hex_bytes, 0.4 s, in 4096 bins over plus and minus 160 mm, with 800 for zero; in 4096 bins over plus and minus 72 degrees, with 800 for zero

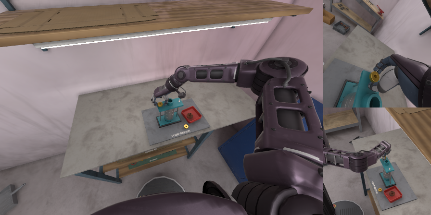R -7 432 367, 0 100 0, -100 0 5, 32, tips 13 17 105, 20 61 106, 5 61 105, -8 33 55, -18 33 50. Base. Head -7 52. Camera 1525, 0 78 62, 100 0 0

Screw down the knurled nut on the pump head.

80580A7FA8008095839BB800800800800800800800800800800800800800800800800800800800800
